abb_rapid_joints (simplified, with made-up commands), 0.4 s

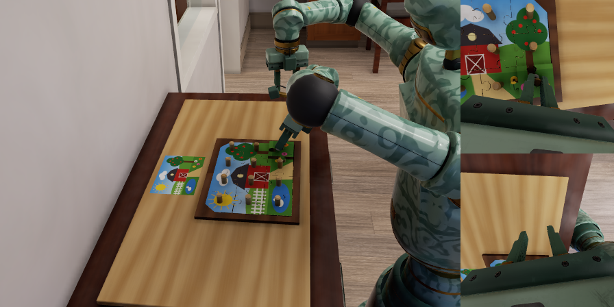R joints 117 65 -91 116 -120 122 85, 435 -303 1027, -1 0 -100, -96 -26 1, 38. L joints 123 -5 -107 102 105 -80 117, 439 -111 968, 41 -12 -90, -29 -96 0, 13. Torso joints 265. Base. Camera 399 927 1655, 14 -81 -57, -99 -14 -5
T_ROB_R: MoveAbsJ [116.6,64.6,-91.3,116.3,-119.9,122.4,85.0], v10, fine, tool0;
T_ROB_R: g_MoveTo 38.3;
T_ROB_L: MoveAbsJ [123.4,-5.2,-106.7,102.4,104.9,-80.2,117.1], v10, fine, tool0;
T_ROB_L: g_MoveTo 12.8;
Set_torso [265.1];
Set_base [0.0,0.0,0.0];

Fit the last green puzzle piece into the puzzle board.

T_ROB_L: MoveAbsJ [122.9,-5.4,-107.3,102.7,103.8,-79.8,117.7], v20, fine, tool0;
T_ROB_L: g_MoveTo 0.0;
